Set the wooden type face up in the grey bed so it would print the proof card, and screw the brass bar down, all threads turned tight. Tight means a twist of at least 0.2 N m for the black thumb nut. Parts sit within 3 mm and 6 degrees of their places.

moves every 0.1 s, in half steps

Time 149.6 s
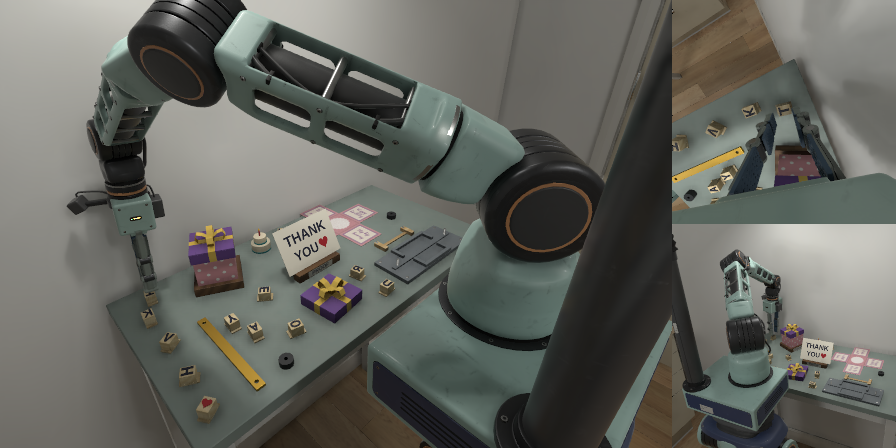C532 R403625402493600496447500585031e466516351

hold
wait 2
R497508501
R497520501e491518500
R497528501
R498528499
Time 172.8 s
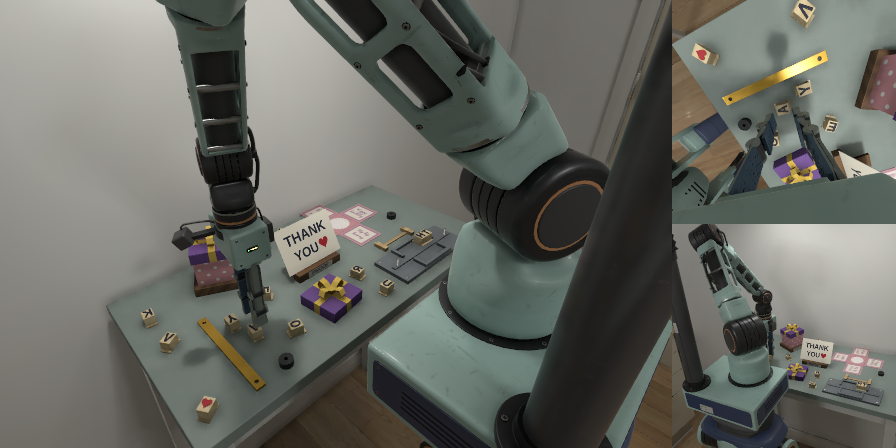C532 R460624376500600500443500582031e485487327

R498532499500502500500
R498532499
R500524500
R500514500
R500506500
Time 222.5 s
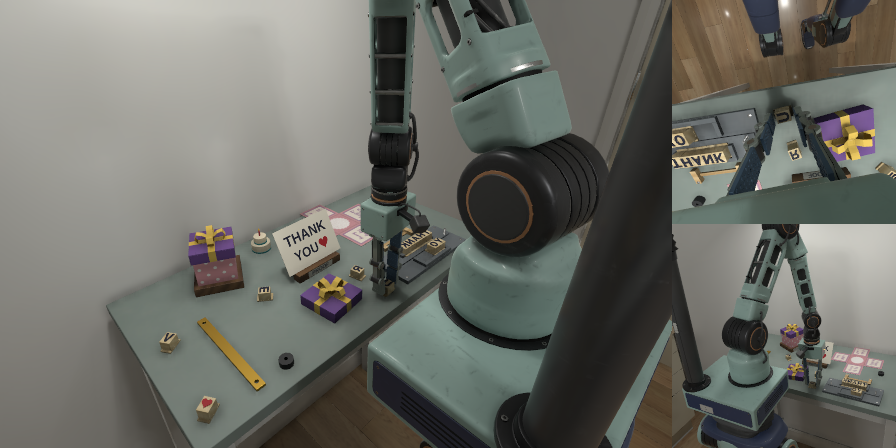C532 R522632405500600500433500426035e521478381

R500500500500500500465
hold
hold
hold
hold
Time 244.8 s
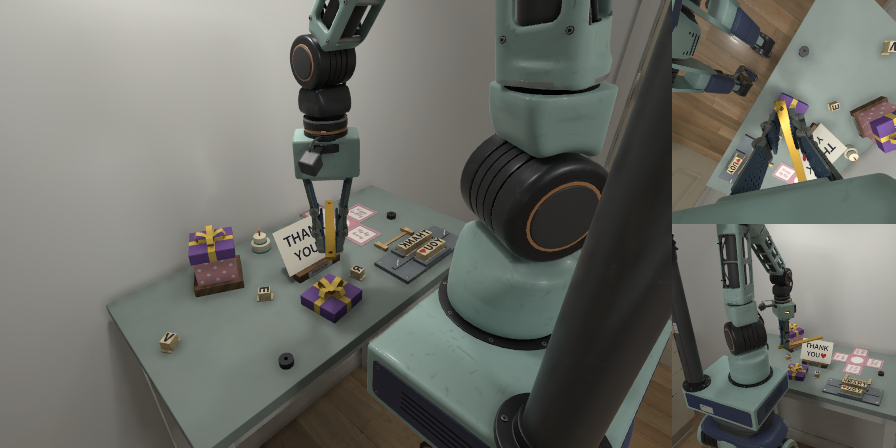C532 R495596386499600499400499498017e536462342

R568520572504542497500
R566534571504542497500
R567544569503542499500e413524534
R566548566503540499500e418530552
R566548566504540497500e437534568
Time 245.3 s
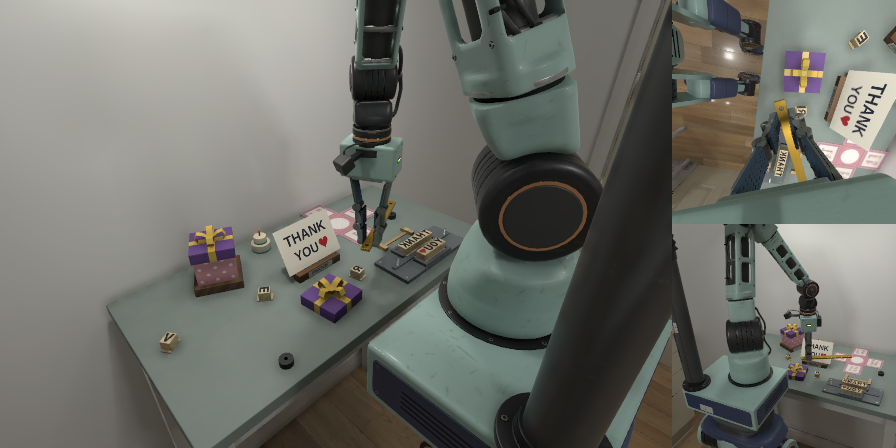C532 R515606406500600499408500540017e519467350

R566548566504540497500e454538578
R565546564503540499500e468540582
R562542560503538499500
R556538555503532499500
R541534539503524499500
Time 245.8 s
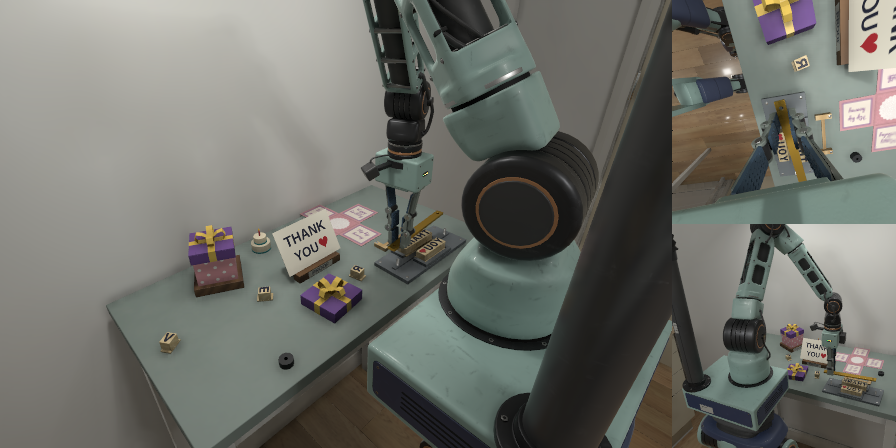C532 R531618422500600499426500567017e511478373

R526530525503516499500
R513522510
R503516504501502498500
R500512500
R498508499
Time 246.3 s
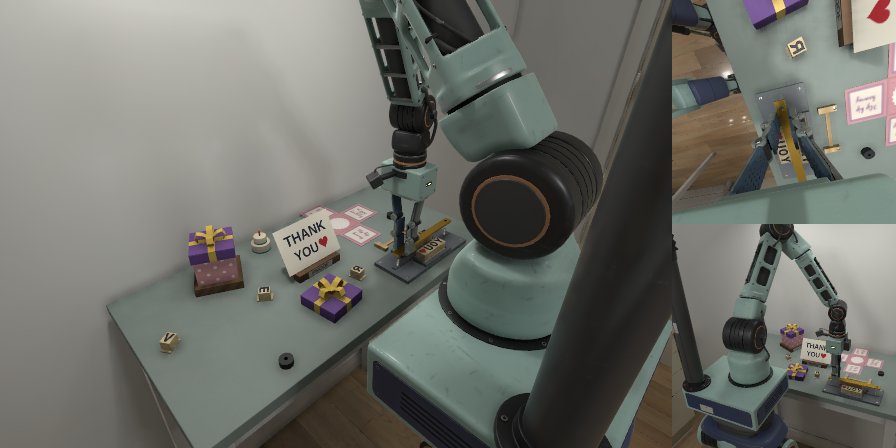C532 R534624425500600499431501573017e510483381

R498504499
R500502500503500499500
hold
hold
hold
R498502499500502500500
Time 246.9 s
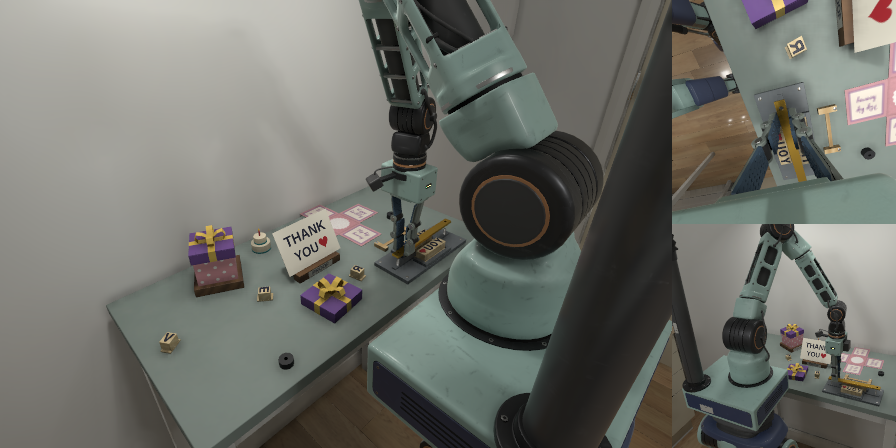C532 R534625425500600500431500573017e510483381

R496506498500504500500
R498508499
R500506500
R501506498
R501508498
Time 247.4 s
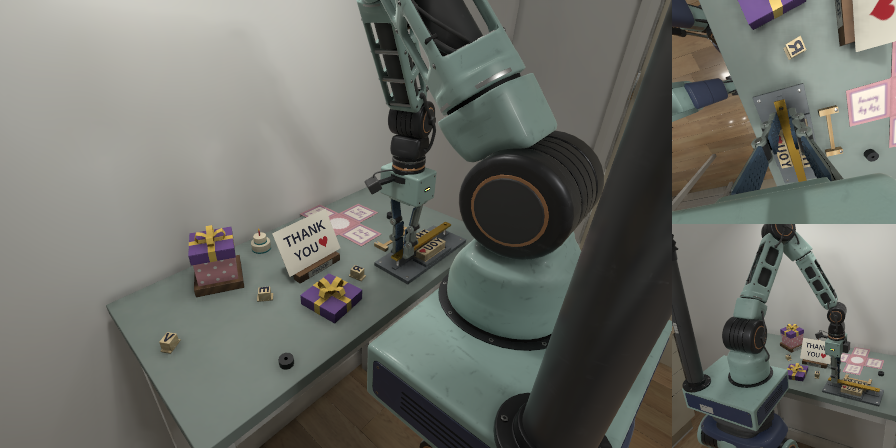C532 R534627425500600500433500574017e510484383

R500510500
R499512502
R500514500
R500514500
R500512500
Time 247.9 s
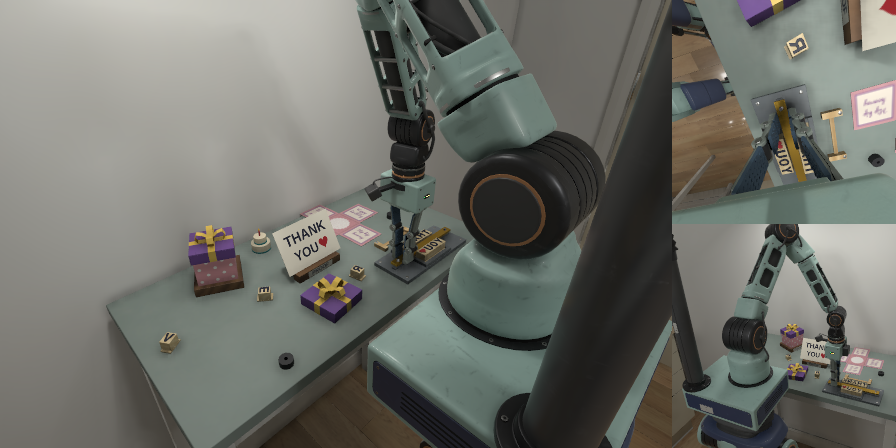C532 R534630425500600500433500574017e510486386

R500510500
R500506500
hold
hold
R500504500500500500513
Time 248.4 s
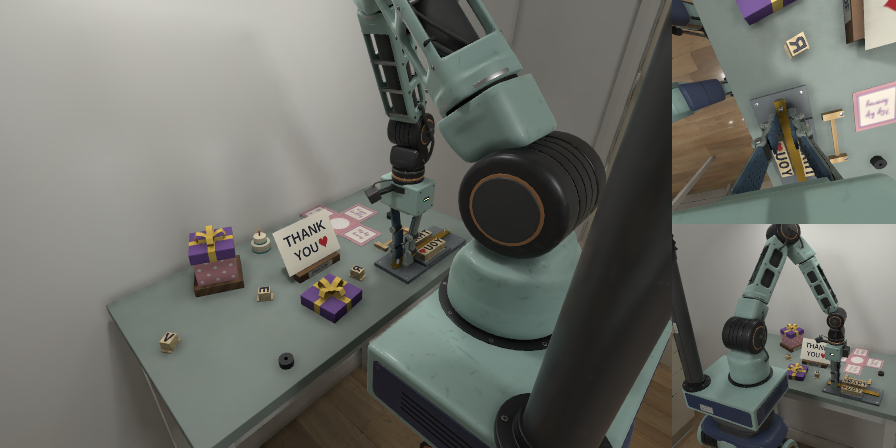C532 R534632425500600500433500574020e510487387

hold
hold
hold
R501486498
R502462501
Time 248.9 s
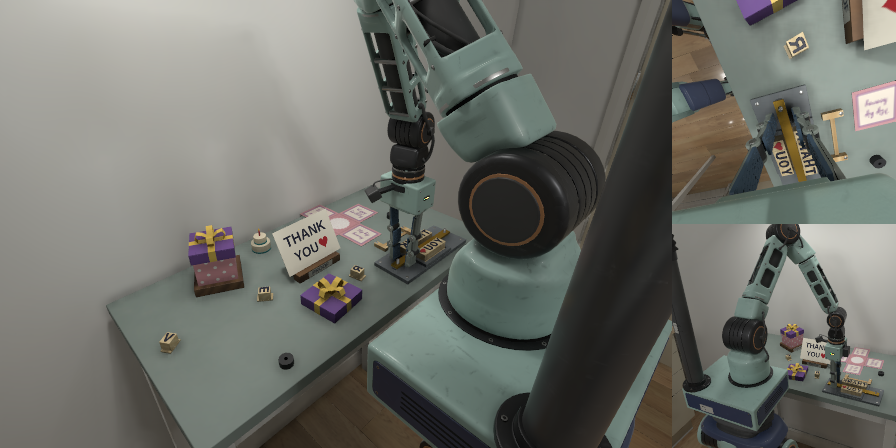C532 R534630425500600500433500574030e510486386

R500450504500494500506
R500454513500482500500
R500464533500460500500e502492490
R500466555498436499500e508498506
R500470571498414499500e521502521
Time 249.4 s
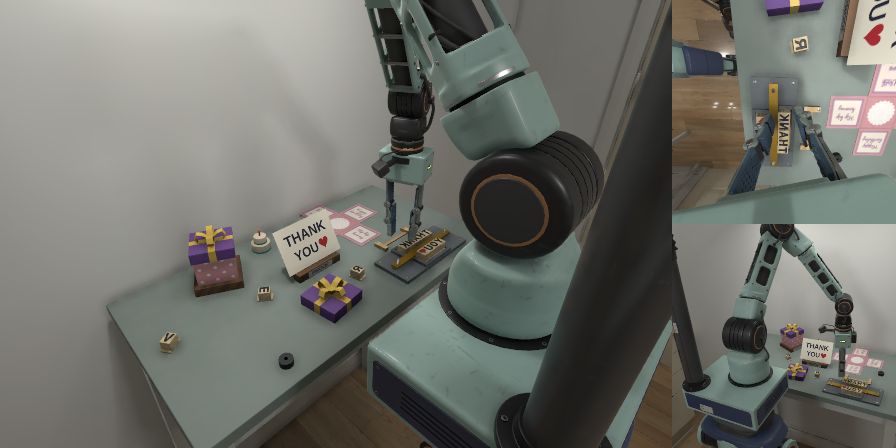C532 R534618434500600500410500544036e512482381

R504472581500404500500e530506530
R503478588500398500500e531512537
R501486587499396502500e532518544
R501494587499396502500
R501504587501394503500
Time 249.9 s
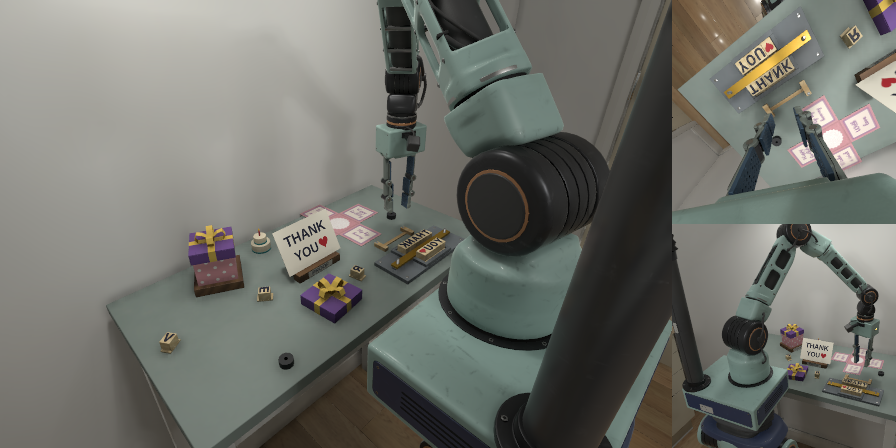C532 R534614458500600499414500450036e520486392

R500512584502398501500
R501520582502400501500
R502522576502408501500
R503524563501422503500
R500522547502442501500
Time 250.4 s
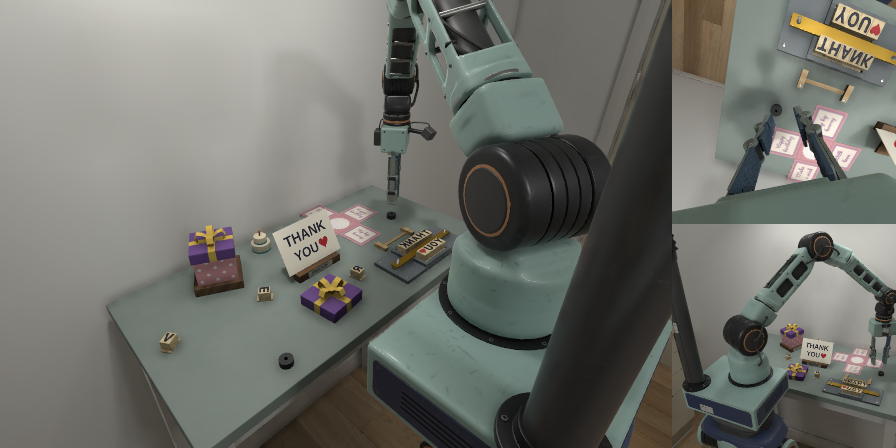C532 R535619478500600499480499402036e530497406

R499524530502460501500e505530522
R499522517502478501500e499522515
R501520507
R501516503
R500512500500500500500
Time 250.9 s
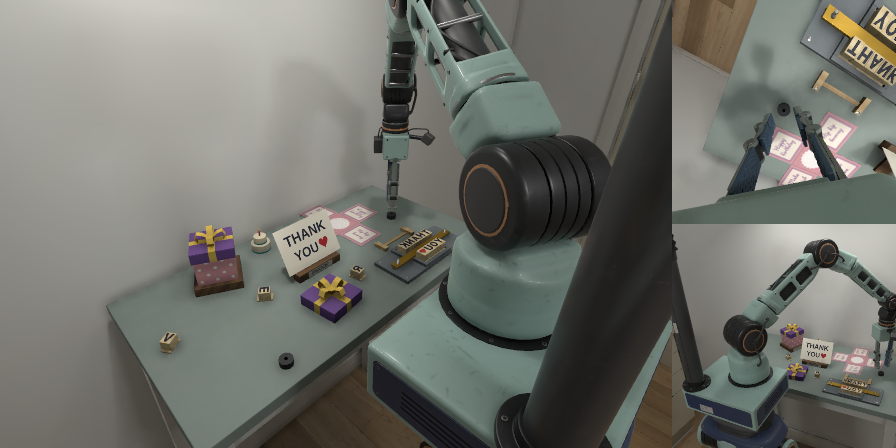C532 R535624481500600500494500400036e531503411

R498508499
hold
R501502498
hold
R500500500
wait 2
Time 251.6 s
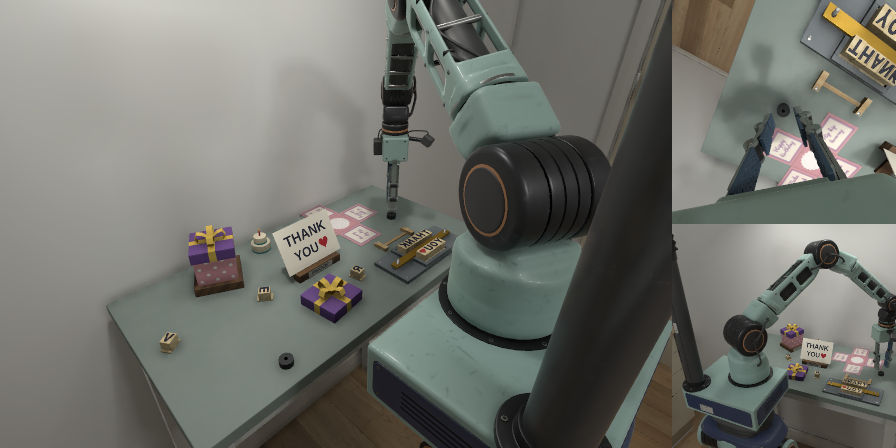C532 R535626481500600500494500400036e531503411

R502512501500524500500
R502522501501544498500
R502532501501534498500
R500534500
R502526501
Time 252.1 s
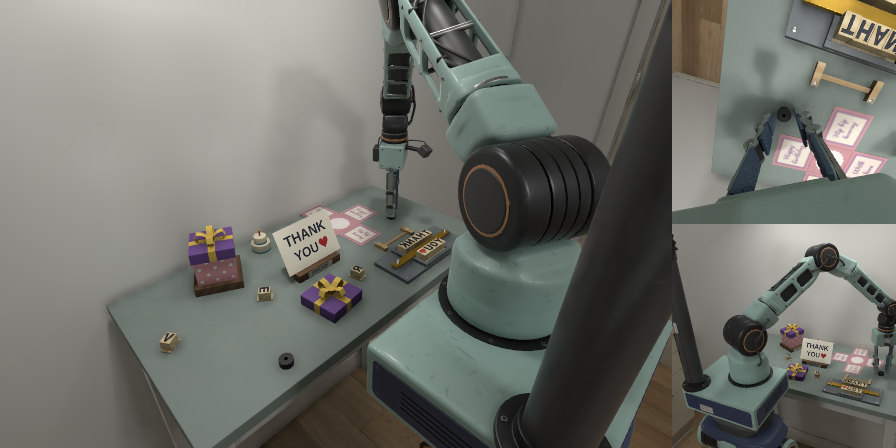C532 R535632481500600500472500404036e529507413

R500514500500500500464
R500506500
hold
hold
hold
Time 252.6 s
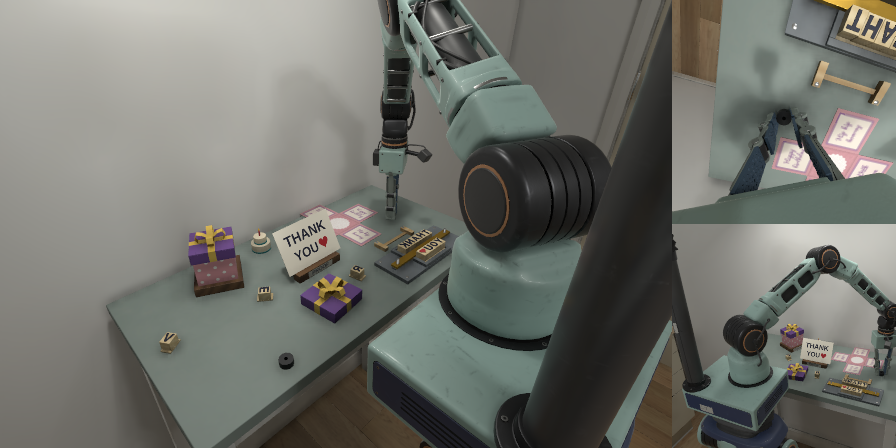C532 R535634481500600500472500404024e529509413

hold
hold
hold
R500476500
R500450500500498500500
R501434498500494500500
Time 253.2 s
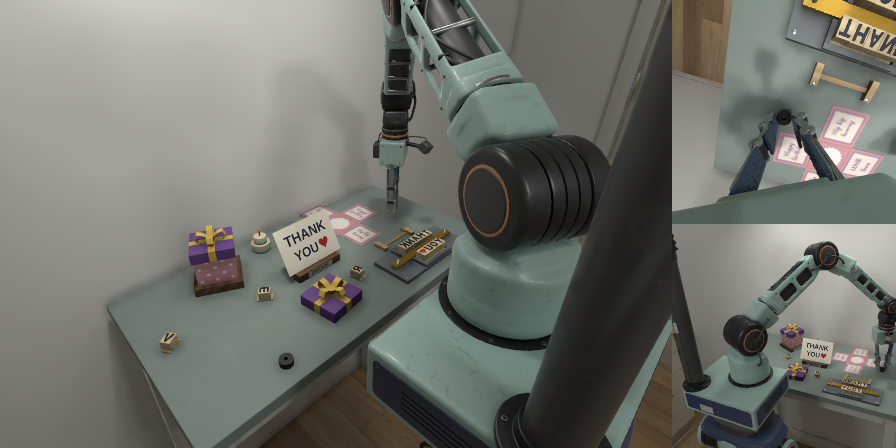C532 R535627481500600500473500404024e529505412

R505440494499486502500
R517458482499462502500
R532476469499436502500
R541478460499416502500
R545478457498406499500e546460473
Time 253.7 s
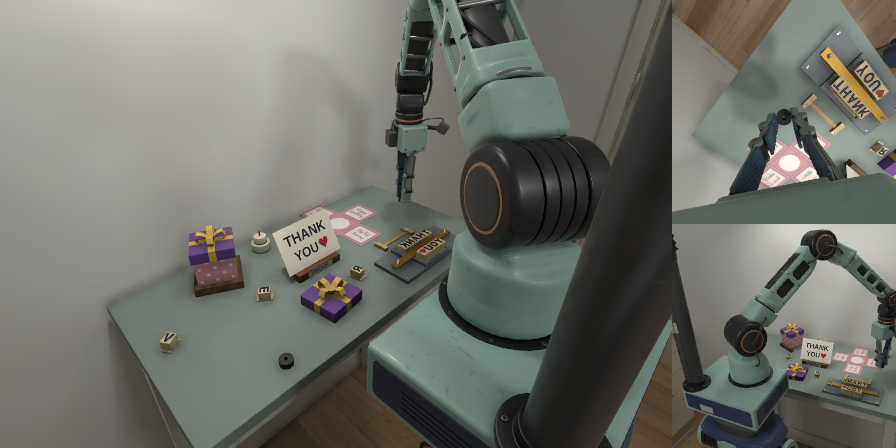C532 R543617474500600501527501404024e537494405

R545484455498402499500e545464475
R545492455497402501500e551468475
R548498454499400502500e555474477
R548506454499400502500e559480477
R544512454497404501500e576488480
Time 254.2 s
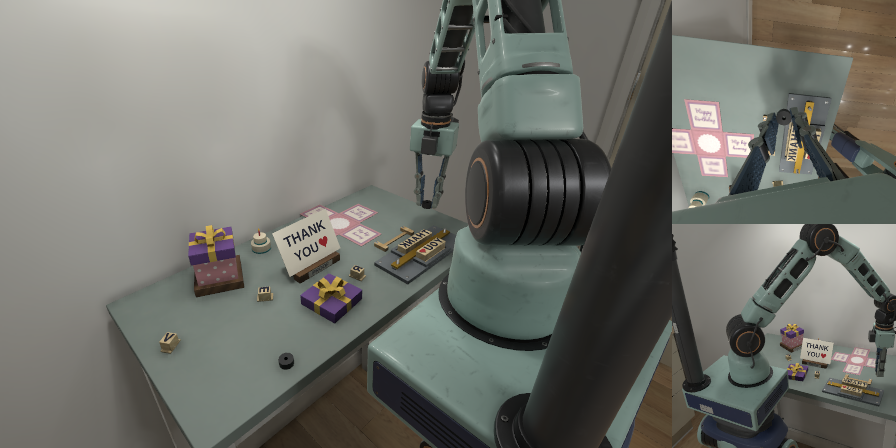C532 R555616461500600500594500465024e552486399

R542516458497410501500e597496482
R537518464499424502500e614508478
R527518471499438502500e622522480
R520518481501456503500e600526485
R513518491501474503500e568526492
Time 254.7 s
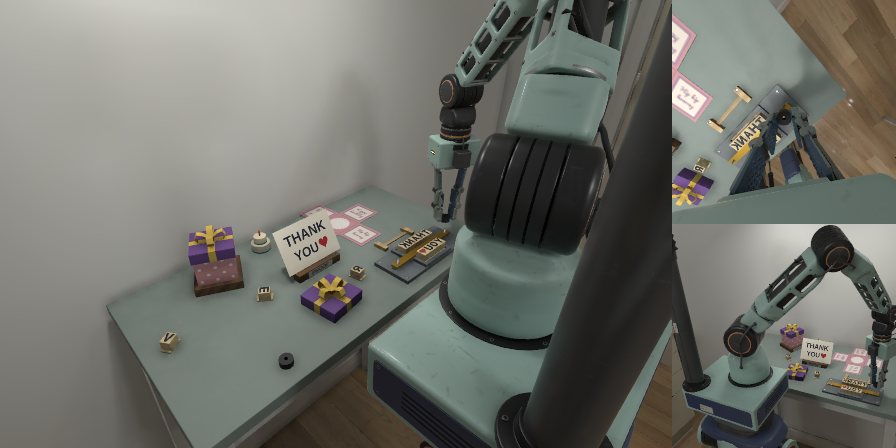C532 R564621453500600500597500523024e580489394

R504520495499488502500e537522502
R501518498500496500500e519518507
R498514499e513512506
R498510499e512512503
R500506500e511510501
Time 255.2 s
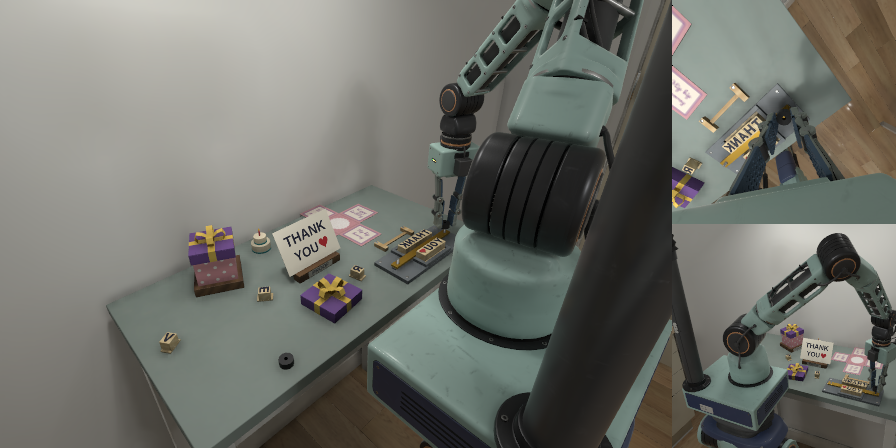C532 R564625453500600500596500526024e586493394

R500504500e511508501
Re506504501
hold
hold
R503500499e505502498
R505500498e512506497
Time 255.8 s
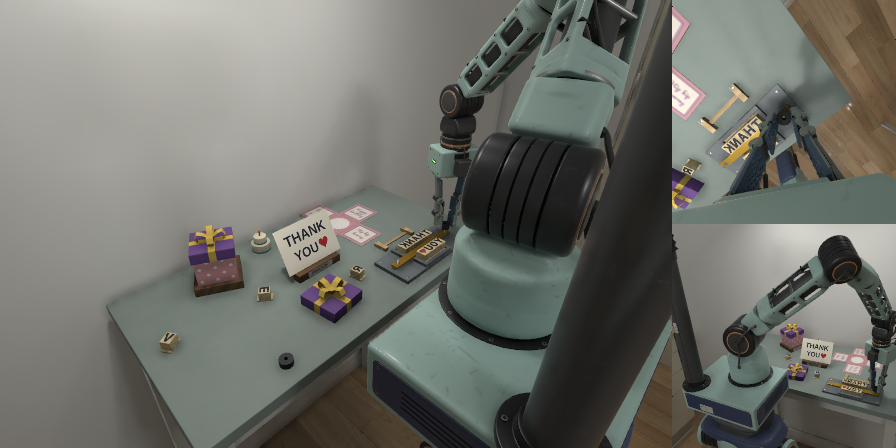C532 R564625453500600500597500526024e588495394

R503502499e514510498
R500506500e513510501
R500510500e506510505
R500512500e502508505
R500514500e501508507
